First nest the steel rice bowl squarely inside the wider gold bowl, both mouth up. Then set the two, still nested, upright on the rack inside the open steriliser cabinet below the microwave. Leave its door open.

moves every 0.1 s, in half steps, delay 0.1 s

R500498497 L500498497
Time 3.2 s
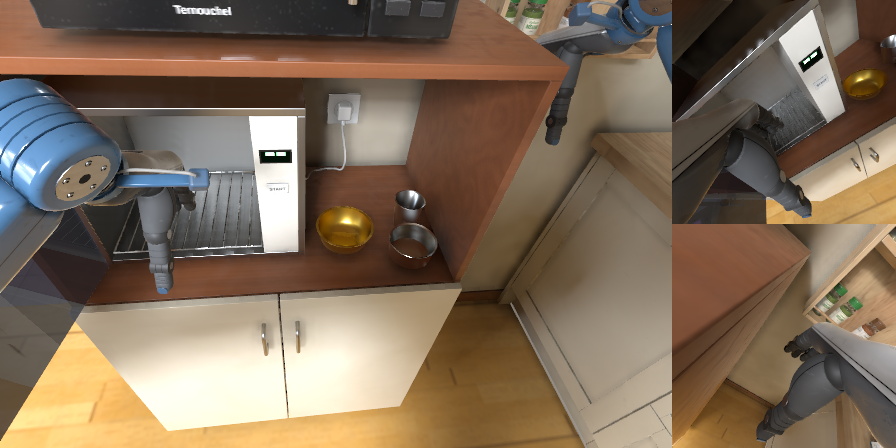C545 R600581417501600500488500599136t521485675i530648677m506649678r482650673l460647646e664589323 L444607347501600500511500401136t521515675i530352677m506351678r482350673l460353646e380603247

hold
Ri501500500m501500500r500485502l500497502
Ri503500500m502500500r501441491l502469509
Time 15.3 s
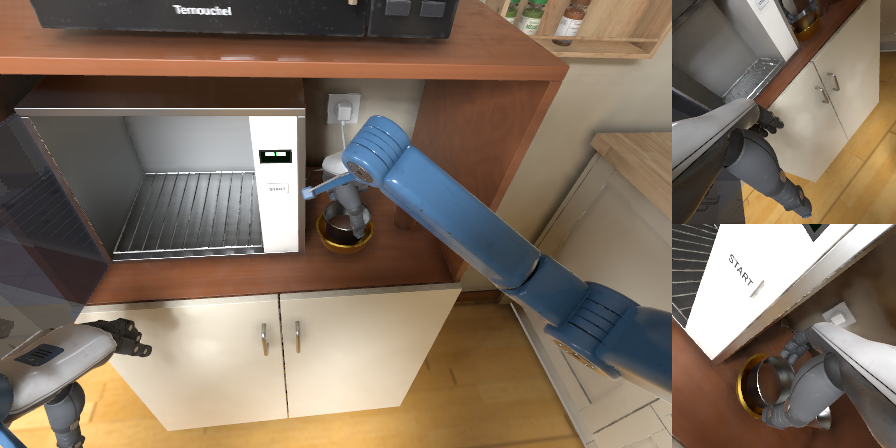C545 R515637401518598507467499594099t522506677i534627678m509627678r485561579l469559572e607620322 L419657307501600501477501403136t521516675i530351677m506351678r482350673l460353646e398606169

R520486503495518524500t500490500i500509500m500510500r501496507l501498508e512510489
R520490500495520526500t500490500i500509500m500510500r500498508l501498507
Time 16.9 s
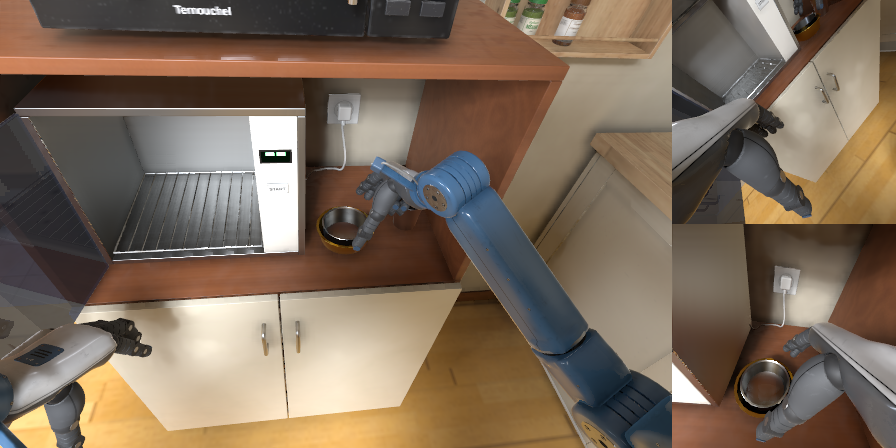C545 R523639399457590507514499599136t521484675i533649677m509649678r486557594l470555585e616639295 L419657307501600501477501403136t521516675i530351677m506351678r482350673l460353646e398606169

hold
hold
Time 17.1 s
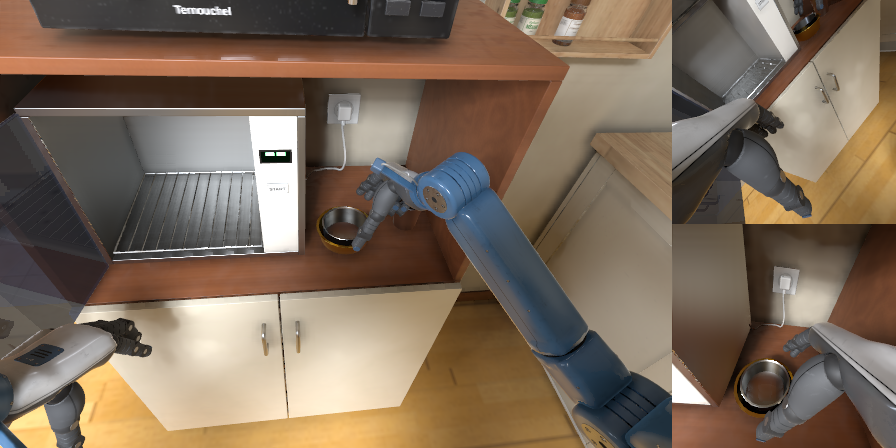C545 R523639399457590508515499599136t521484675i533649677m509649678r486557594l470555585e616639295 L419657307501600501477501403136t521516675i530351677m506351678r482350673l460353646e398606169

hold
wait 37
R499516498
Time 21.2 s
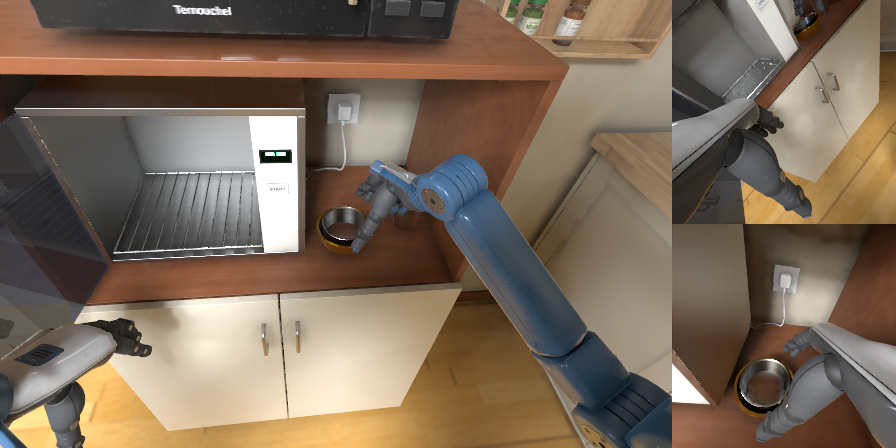C545 R522641399457590507515499599136t521484675i533649677m509649678r486557594l470555585e616639294 L419657306501600501477501403136t521516675i530351677m506351678r482350673l460353646e398606169

R482540503e490506490
R474532502e483504498
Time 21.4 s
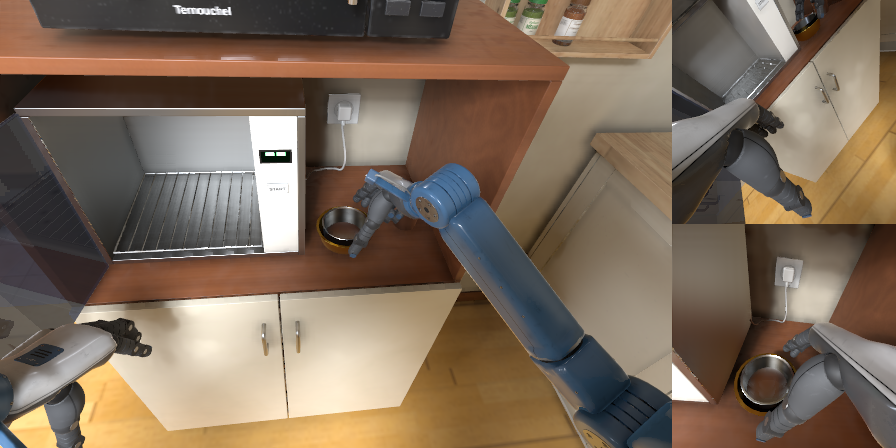C545 R521646400457590507515499599136t521484675i533649677m509649678r486557594l470555585e616640293 L419657307500600501477501403136t521516675i530351677m506351678r482350673l460353646e398606169

R472520503e494494512
R474510502e501488522
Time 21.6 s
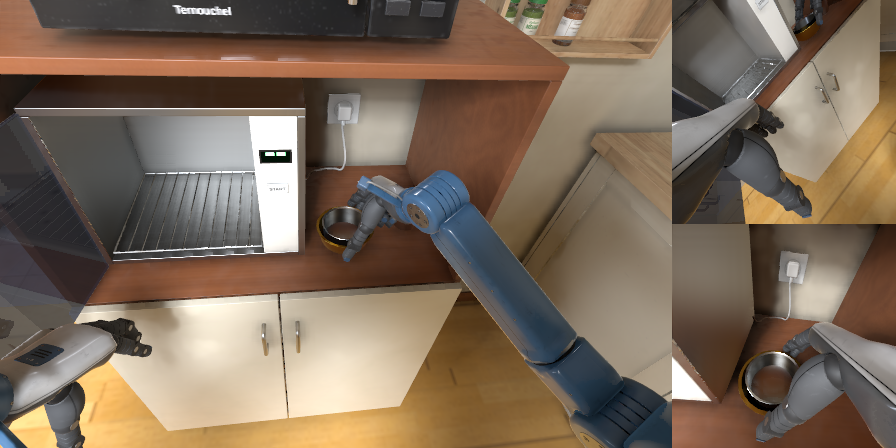C545 R518650400457590507515499599136t521484675i533649677m509649678r486557594l470555585e615640293 L419657307500600501477501403136t521516675i530351677m506351678r482350673l460353646e398606169

R480504503e503488520
Re500494513
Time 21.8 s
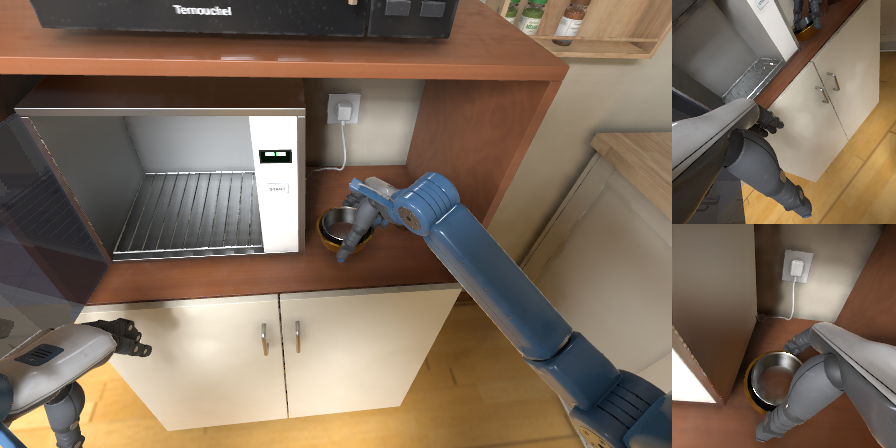C545 R515651401457590507515499599136t521484675i533649677m509649678r486557594l470555585e615639295 L419657307500600501477501403136t521516675i530351677m506351678r482350673l460353646e398606169

hold
hold
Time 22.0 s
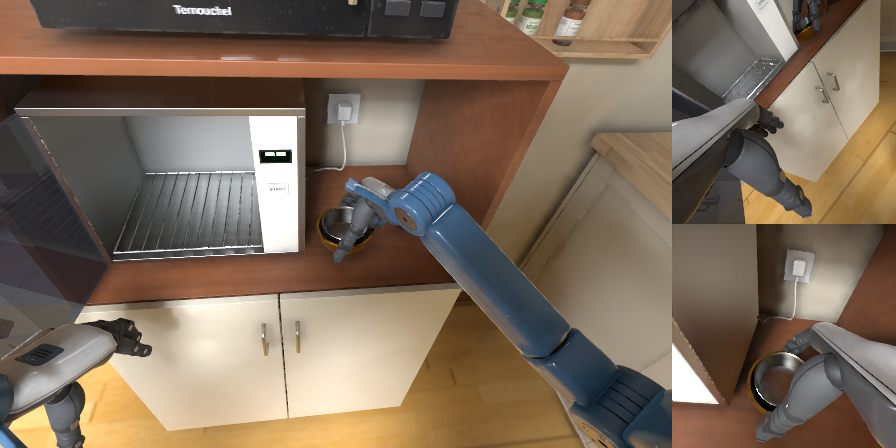C545 R514651401457590508515499599136t521484675i533649677m509649678r486557594l470555585e615638296 L419657307500600501477501403136t521516675i530351677m506351678r482350673l460353646e398606169

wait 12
Rt500506502i500496501
Rt500510502i500493501m500496500
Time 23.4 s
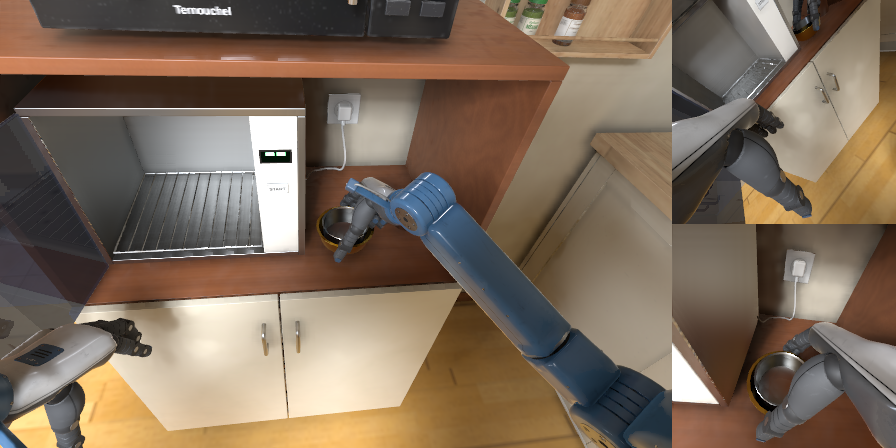C545 R514651401457590508515499599136t521484675i533649677m509649678r486557594l470555585e615639296 L419657307501600501477501403136t521516675i530351677m506351678r482350673l460353646e398606169

Rt500512501i500491501m500493500
Rt500511500i501491500m500490500
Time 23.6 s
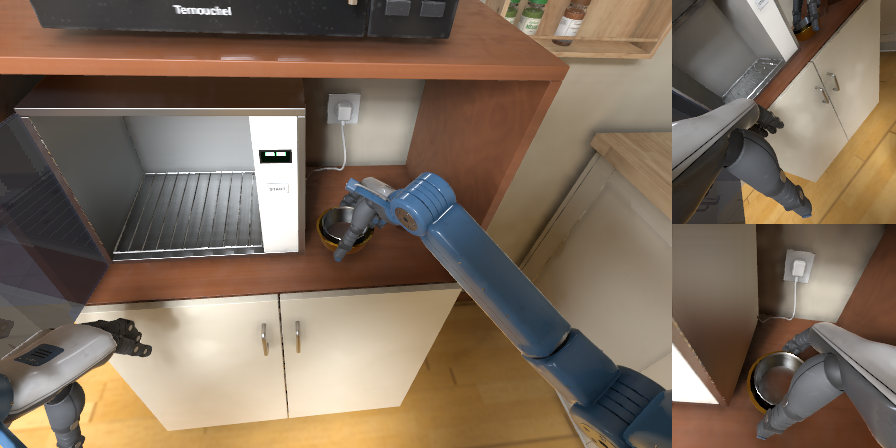C545 R514651401457590508515499599135t521489677i533644678m509648678r486557594l470555585e615639296 L419657307501600501477501403136t521516675i530351677m506351678r482350673l460353646e398606169

Rt500496500i501490500m500490500
Ri500501500m500489500
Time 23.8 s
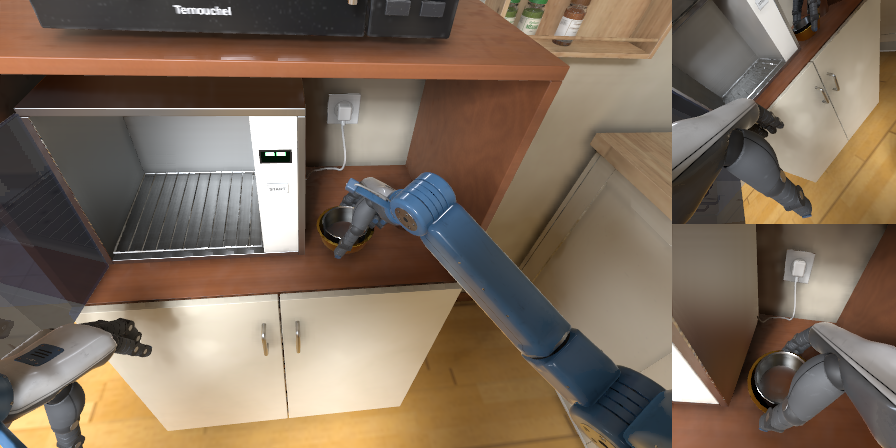C545 R514651401457590508515499599122t521497677i533639678m509642678r486557594l470555585e615639296 L419657307501600501477501403136t521516675i530351677m506351678r482350673l460353646e398606169

Rm500489500
Rt500499500m500489500
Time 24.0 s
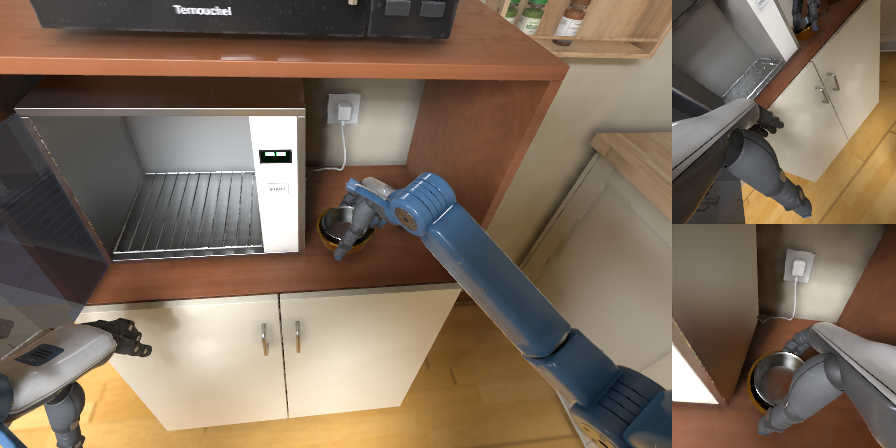C545 R514651401457590508515499599124t521490677i534636678m509635678r486557594l470555585e615639296 L419657307501600501477501403136t521516675i530351677m506351678r482350673l460353646e398606169

Rt500503501i500496500m500501500
Rt500510503i500493501m500501500r500500497l501501497
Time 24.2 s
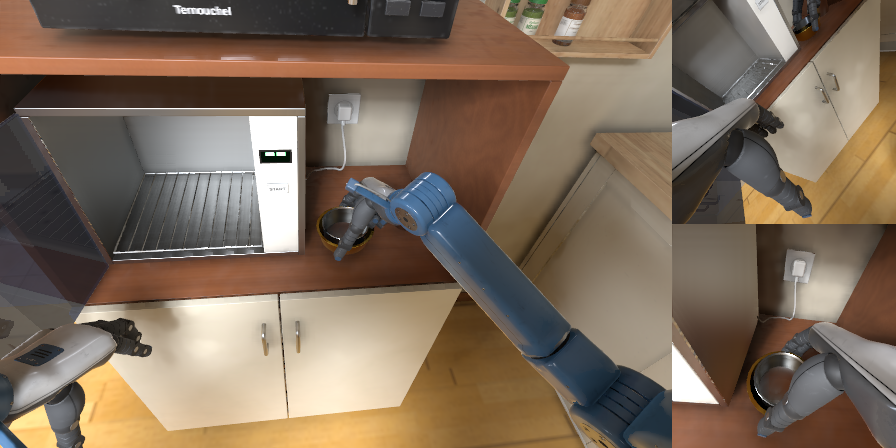C545 R514651401457590508515499599124t521489677i533640678m509629678r486557594l470555585e615639296 L419657307501600501477501403136t521516675i530351677m506351678r482350673l460353646e398606169

Rt500517504i500491501m500498500r500500496l501501496
Rm500494500r500500496
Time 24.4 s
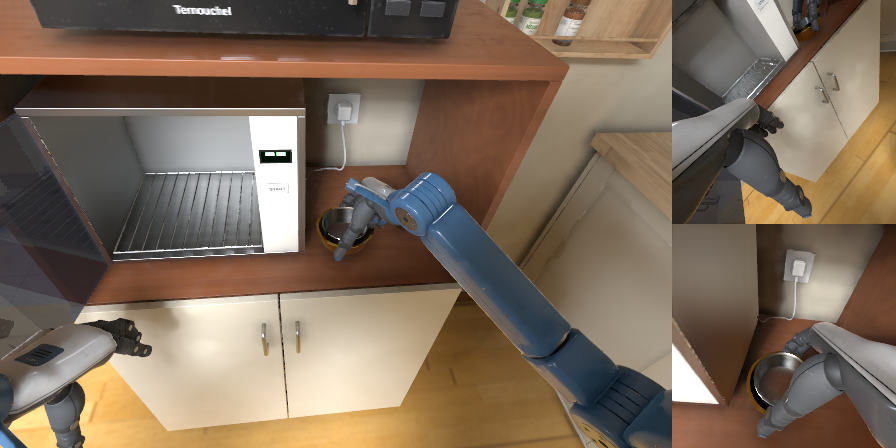C545 R514651401457590508515499599121t521491677i534636678m509631678r486557593l470555584e615639296 L419657307501600501477501403136t521516675i530351677m506351678r482350673l460353646e398606169

R502498499t500512502i499492501r500500496l501501496
Rm500493499r500500496
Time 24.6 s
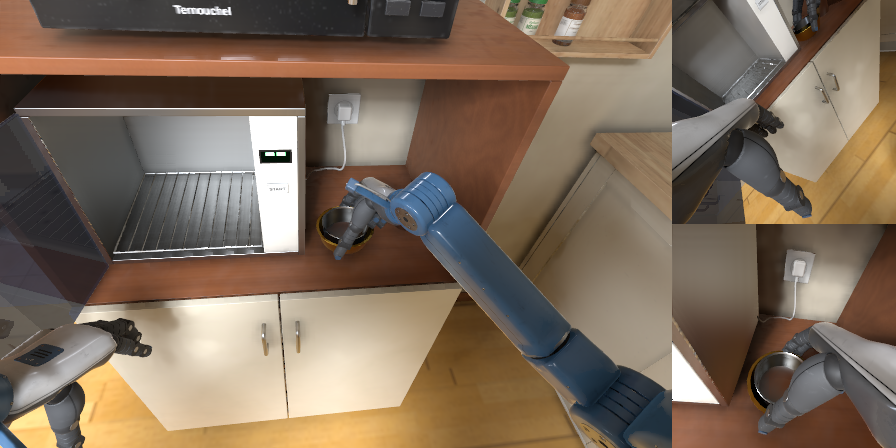C545 R514651401457590507515499599119t521493678i534636678m509631678r486557590l470556581e615639296 L419657306501600501477501403136t521516675i530351677m506351678r482350673l460353646e398606169

Rr500501496l501501497
Rr500501496l500501497
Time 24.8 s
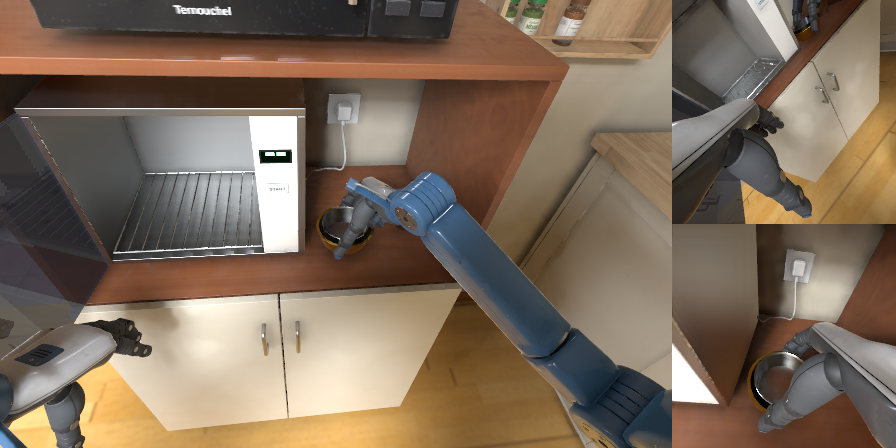C545 R514651401457590507515499599117t521495678i533635678m509630678r486557588l470557579e615639296 L419657307501600501477501403136t521516675i530351677m506351678r482350673l460353646e398606169

R502484493
R504468485i500493501m500495500r499501496l500501497
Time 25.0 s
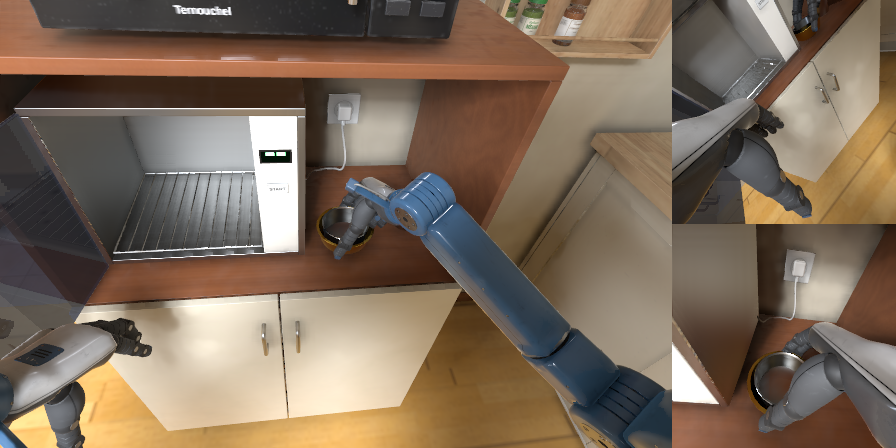C545 R514651401457590508515499599116t521494678i533635678m509630678r486558585l470557577e615639296 L419657307501600501477501403136t521516675i530351677m506351678r482350673l460353646e398606169

R506456465500502500500
R507456440500506500500r499501497l500501497
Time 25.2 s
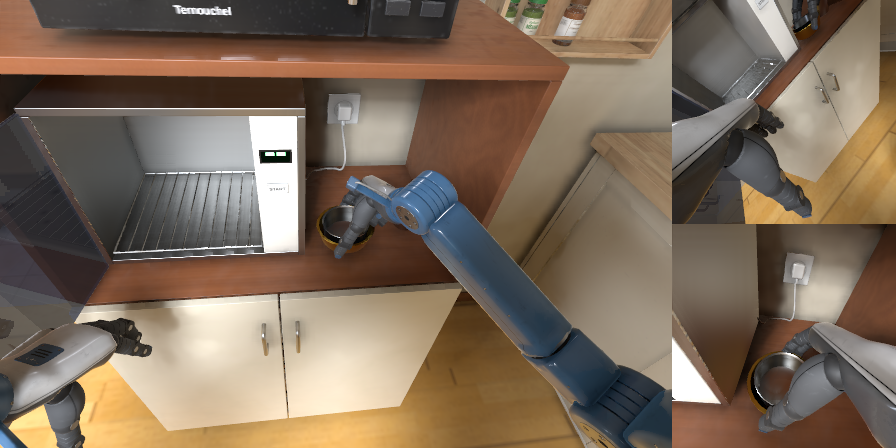C545 R514648400457590508515499599116t521494678i533634678m509629678r486558583l470558575e615639296 L419657307501600501477501403136t521516675i530351677m506351678r482350673l460353646e398606169

R498464414500508500500e497516470
R484474399499506498500r500502498e489518466
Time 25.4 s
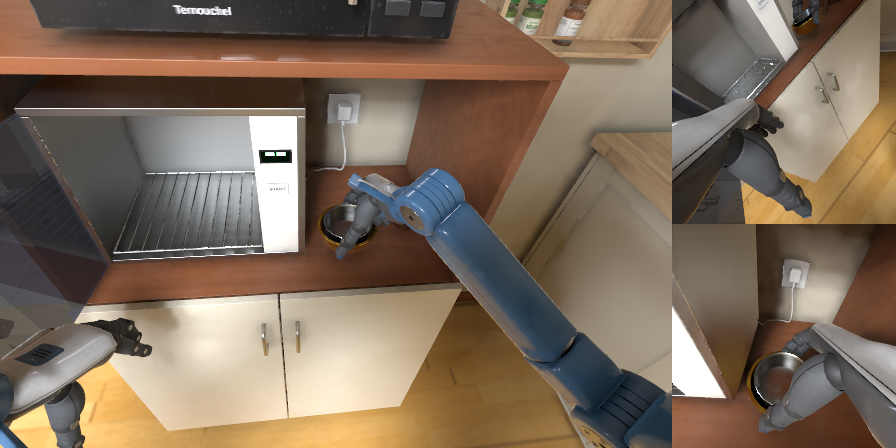C545 R515643394457590509517498599116t521494678i534634678m509630678r486559581l469559574e616640294 L419657307501600501477501403136t521516675i530351677m506351678r482350673l460353646e398606169

R467480400499506498500e493508488
R451486405497506500500e486502501
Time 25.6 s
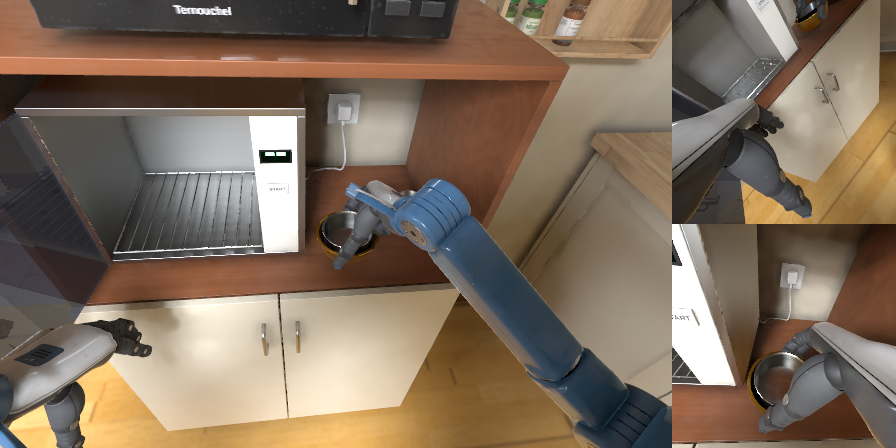C545 R514641384457590511520498598116t521494678i534634678m509630678r486559580l469559573e615642290 L419657306501600501477501403136t521516675i530351677m506351678r482350673l460353646e398606169

R435488414497504500500e477492522
R425488421497502500500e459492526
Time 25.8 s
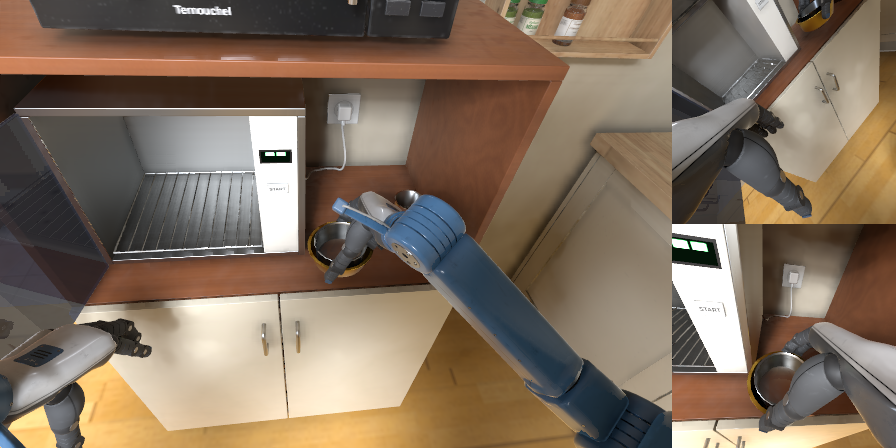C545 R509639374457590512523498597116t521494678i534634678m509630678r486560580l469559572e614642289 L419657306501600501477501403136t521516675i530351677m506351678r482350673l460353646e398606169

R417486433e433498518
R408486441497500500500e413502508
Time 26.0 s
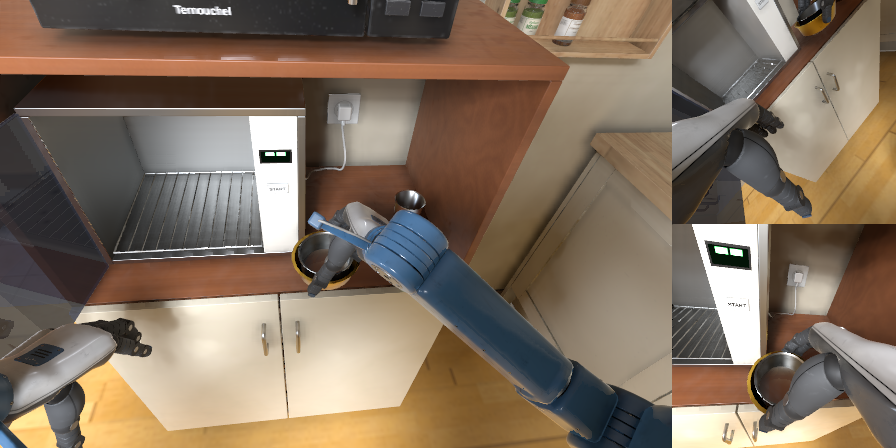C545 R501638366457590513525498597116t521494678i534634678m509630678r486560580l469559572e611642291 L419657307500600501477501403136t521516675i530351677m506351678r482350673l460353646e398606169

R401486455e403496508
R399486466e402492509
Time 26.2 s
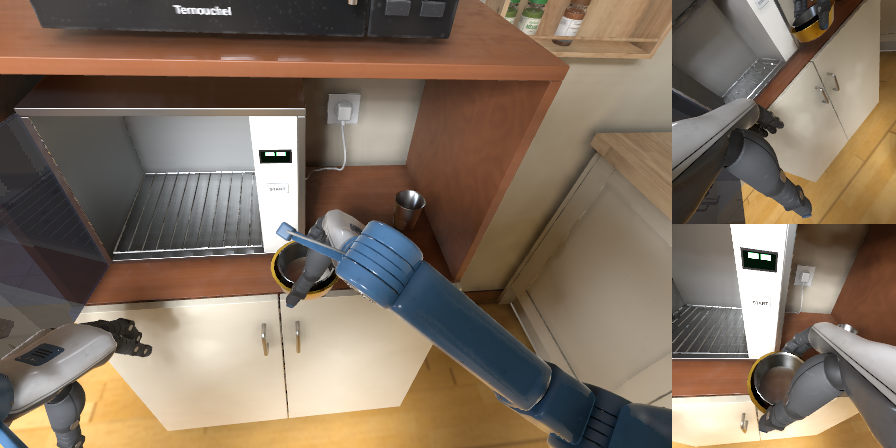C545 R491637359458590513525498597116t521494678i534634678m509630678r486560580l469559572e602642292 L419657307500600501477501403136t521516675i530351677m506351678r482350673l460353646e398606169

R397486480e402484514
R396486491498496501500e419466541
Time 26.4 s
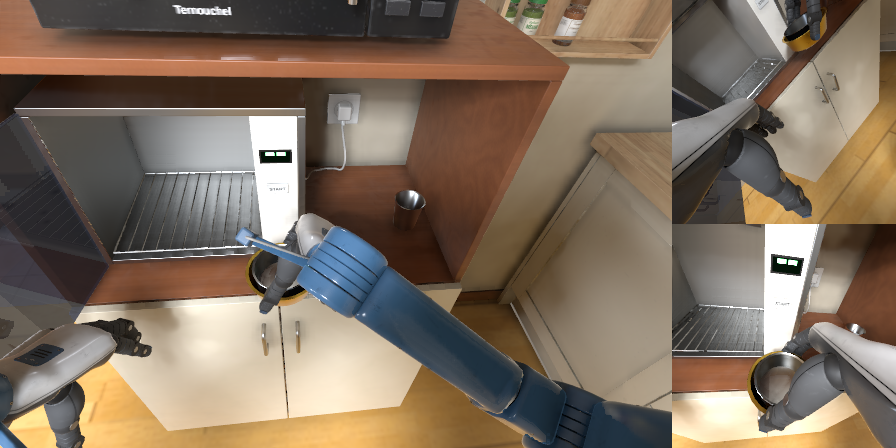C545 R480636356458590513525498597116t521494678i534634678m509630678r486560580l469559572e592641292 L419657306500600501477501403136t521516675i530351677m506351678r482350673l460353646e398606169

R395488507e439442581
R400490523500496500500e450424603
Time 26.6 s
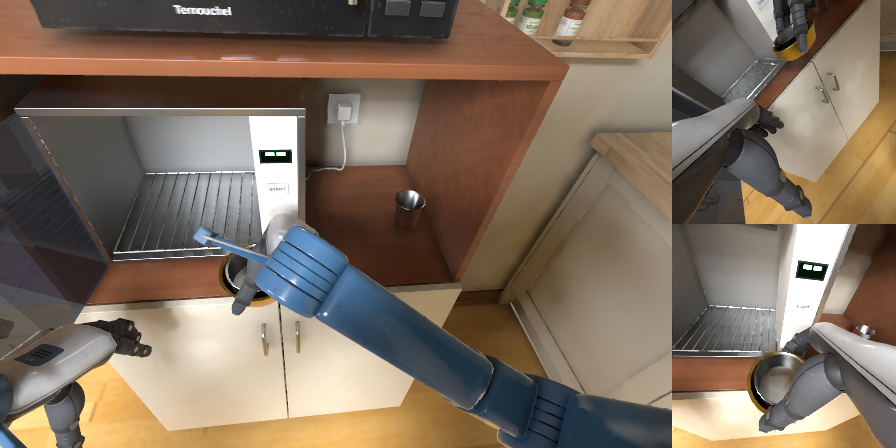C545 R469635354458590512524499597116t521494678i534634678m509630678r486560580l469559572e583638296 L419657306500600501477501403136t521516675i530351677m506351678r482350673l460353646e398606169

R406492538500494500500e455412607
R410492550e460404603
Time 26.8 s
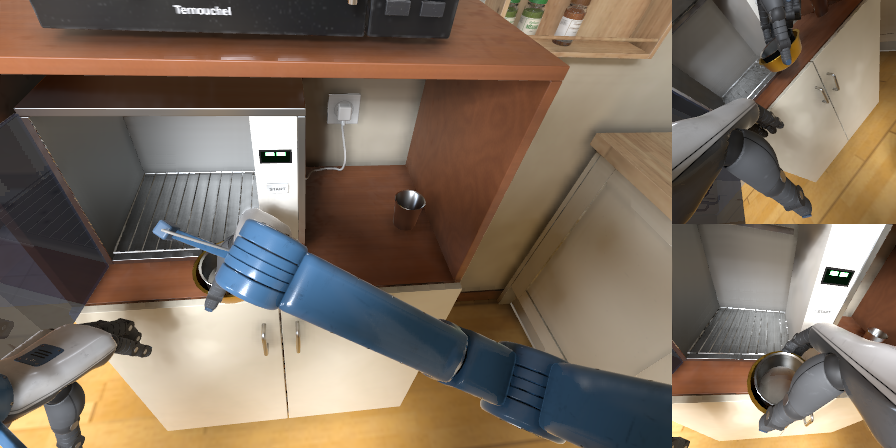C545 R458635357459590512524498597116t521494678i534634678m509630678r486560580l469559572e577631306 L419657306500600501477501403136t521516675i530351677m506351678r482350673l460353646e398606169

R420496563500496503500e465398597
R428498574500496503500e468392587
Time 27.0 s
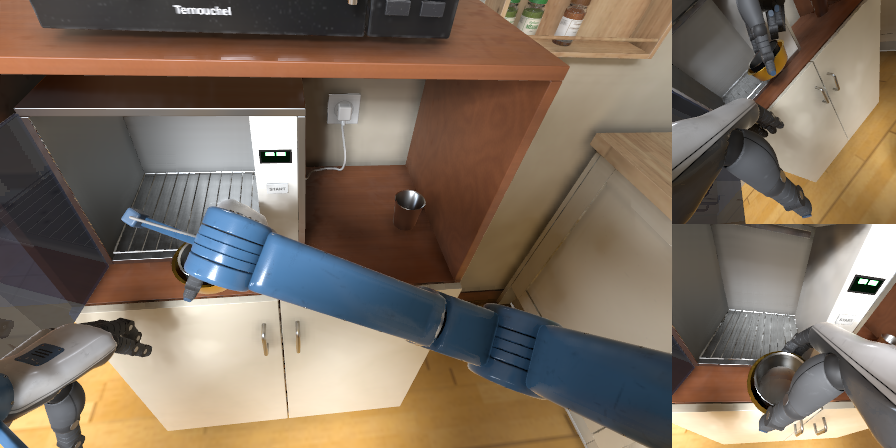C545 R448635362459590511522498598116t521494678i534634678m509630678r486560580l469559572e572621317 L419657307500600501477501403136t521516675i530351677m506351678r482350673l460353646e398606169

R440502583500496503500e472390579
R447504590500496503500e469390568
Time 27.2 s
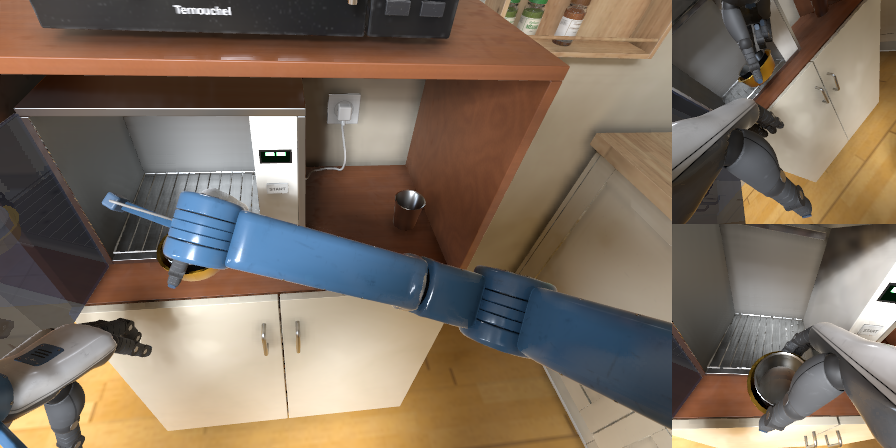C545 R439635370459590510521498598116t521494678i534634678m509630678r486560580l469559572e568609326 L419657307500600501477501403136t521516675i530351677m506351678r482350673l460353646e398606169

R455506594e468392557
R461506597e461394545
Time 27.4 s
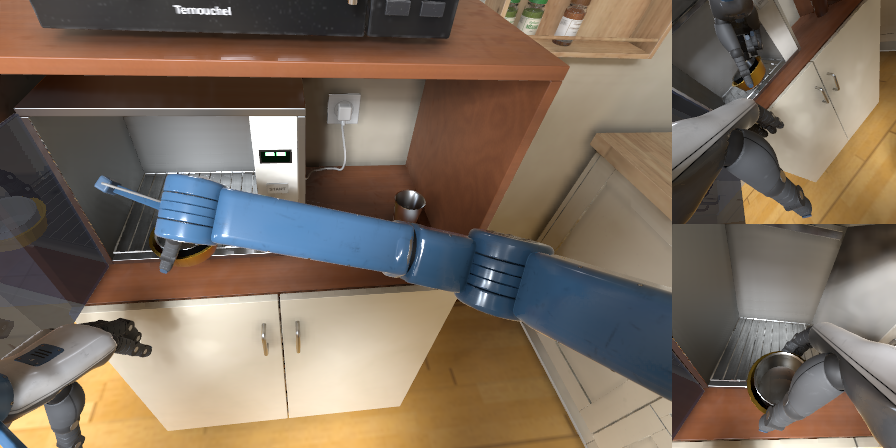C545 R433637379459591510520499598116t521494678i534634678m509630678r486560580l469559572e564598333 L419657307500600501477501403136t521516675i530351677m506351678r482350673l460353646e398606169

R468508594e457402533
R475508589t501509502r500501499e454426515
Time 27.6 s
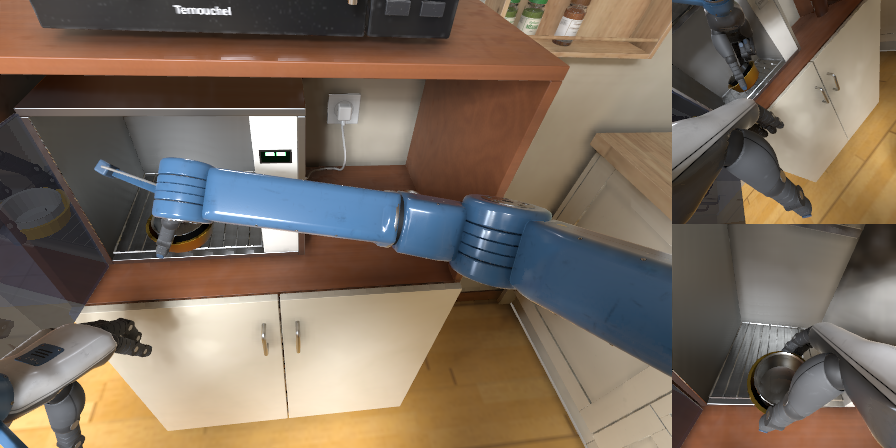C545 R428638389458590509519499598116t521494678i534634678m509630678r486560580l469559572e560587338 L419657307500600501477501403136t521516675i530351677m506351678r482350673l460353646e398606169

R482506576e458462497
R490504560e459486489
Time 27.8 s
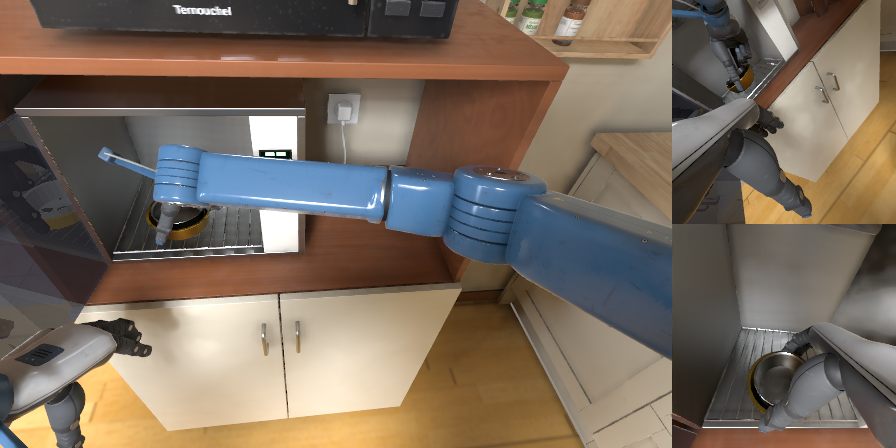C545 R424639399458590509519499598117t521494678i534634679m509630678r486560580l469559572e555578340 L419657307500600501477501403136t521516675i530351677m506351678r482350673l460353646e398606169

R495500534t501512502i499492501m500494500
R502496513
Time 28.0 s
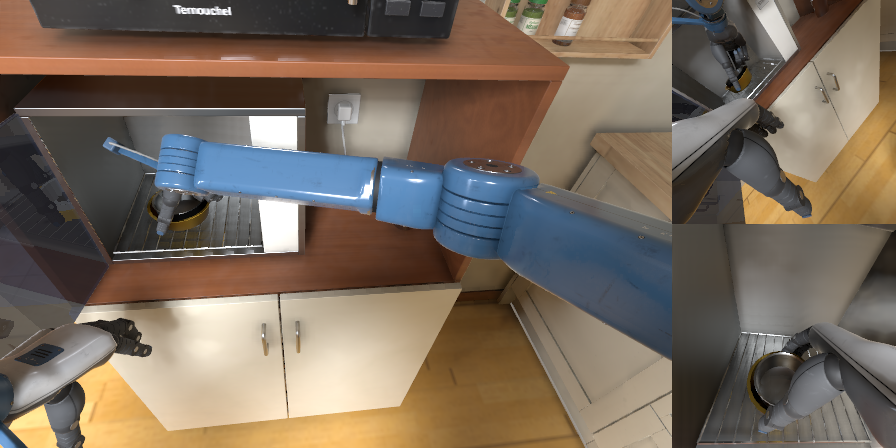C545 R422640406458590508519500598117t521493678i534634679m509629678r486561579l469559572e551576339 L419657307500600501477501403136t521516675i530351677m506351678r482350673l460353646e398606169

hold
R504498499
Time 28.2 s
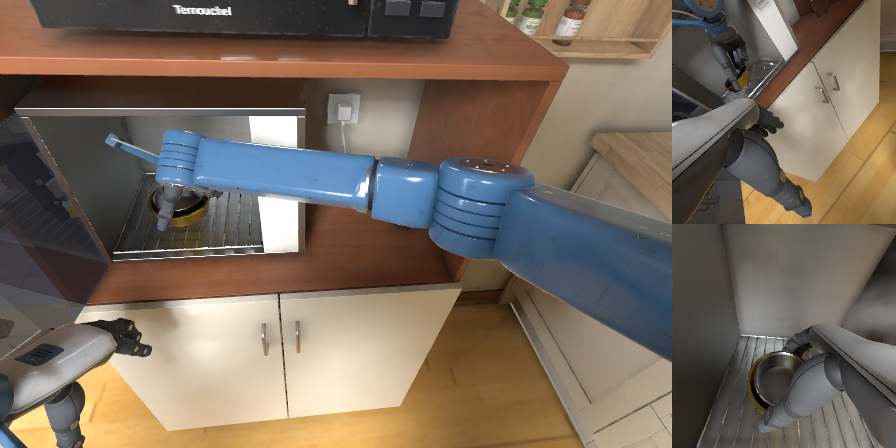C545 R422640408458590509519500598116t522494678i533634679m509629678r486561579l469559572e551576339 L419657307500600501477501403136t521516675i530351677m506351678r482350673l460353646e398606169

hold
R502502499
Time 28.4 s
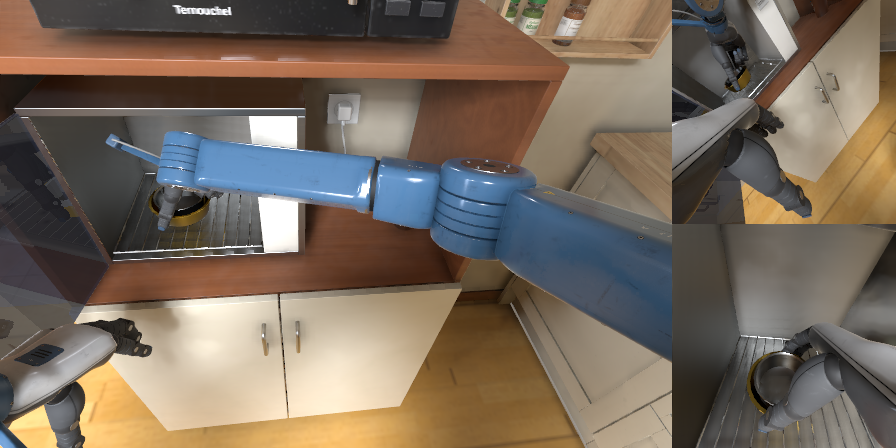C545 R422640408457590509519499598116t522494678i533634679m509629678r486561579l469559572e551576339 L419657306500600501477501403136t521516675i530351677m506351678r482350673l460353646e398606169

R503504498
R503506498
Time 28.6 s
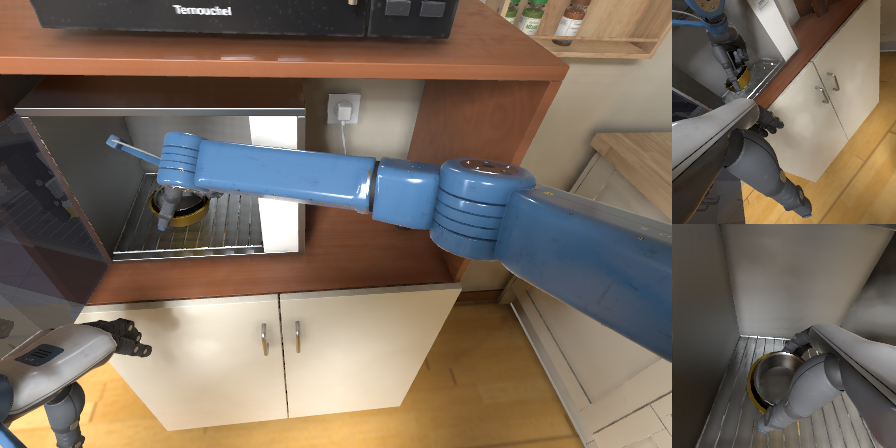C545 R422641408457590509519499598116t522494678i533634679m509629678r486561579l469559572e551576338 L419657306501600501477501403136t521516675i530351677m506351678r482350673l460353646e398606169

R503506498
R502506499
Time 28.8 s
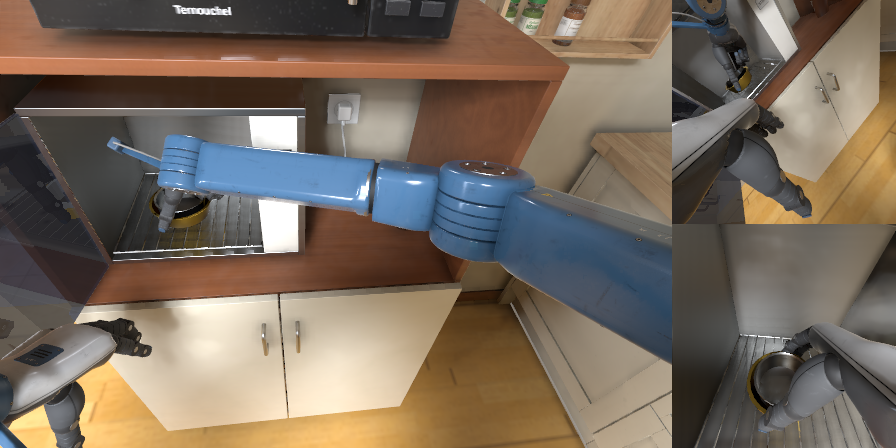C545 R422642408457590509520499598116t522494678i533634679m509629678r486561579l469559572e551577338 L419657307501600501477501403136t521516675i530351677m506351678r482350673l460353646e398606169

R502504499
R503502498
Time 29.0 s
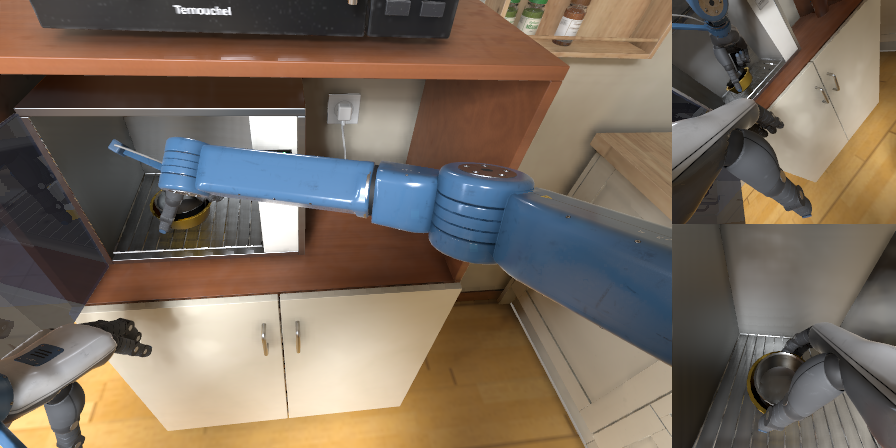C545 R422643408457590509520499598116t522494678i533634679m509629678r486561579l469559572e550577338 L419657307501600501477501403136t521516675i530351677m506351678r482350673l460353646e398606169

R503496498
Rt499511502
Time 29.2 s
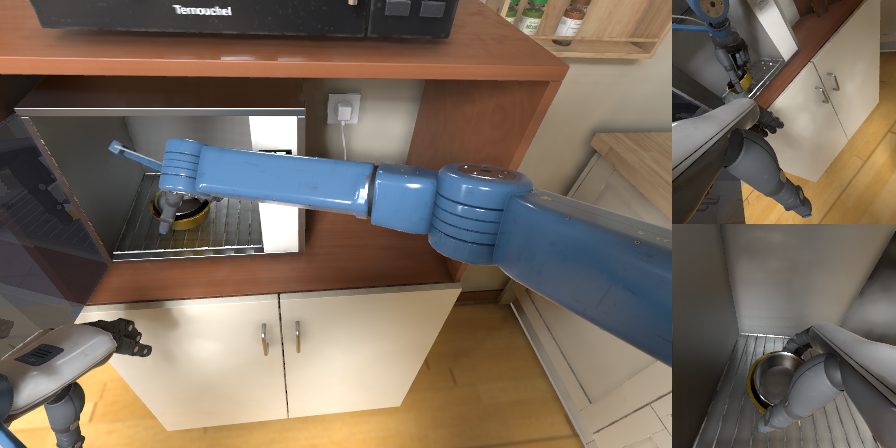C545 R422643408457590510520499598116t522494678i533634679m509629678r486561579l469559572e550578338 L419657306501600501477501403136t521516675i530351677m506351678r482350673l460353646e398606169

hold
hold
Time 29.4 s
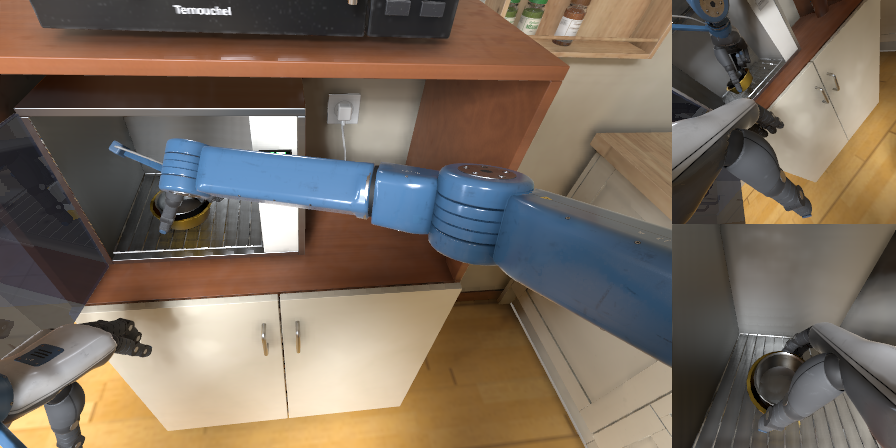C545 R422643408457590510520499598116t522494678i533634679m509629678r486561579l469559572e550578338 L419657307501600501477501403136t521516675i530351677m506351678r482350673l460353646e398606169

hold
hold
R503496498500502500500t501508501i500495500m500496500
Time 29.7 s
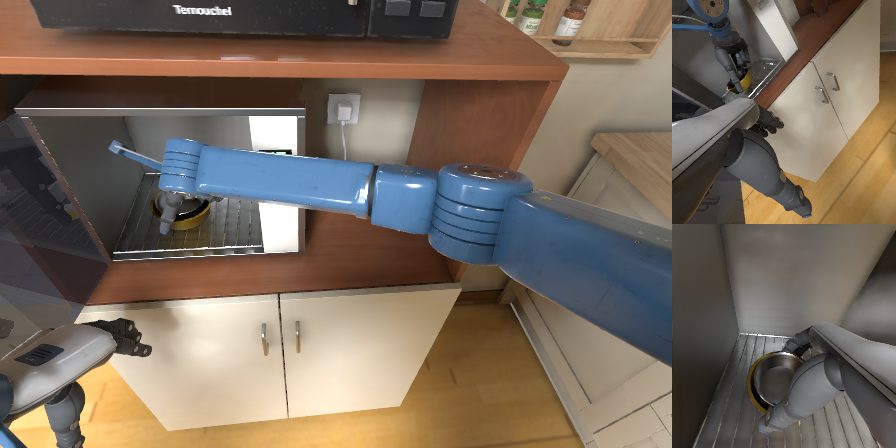C545 R422643408457590510520499598116t521494678i533634679m509629678r486561579l469559572e550578338 L419657307501600501477501403136t521516675i530351677m506351678r482350673l460353646e398606169

Rt500502500i500499500m500499500
Rt500499500i500501500m500501500
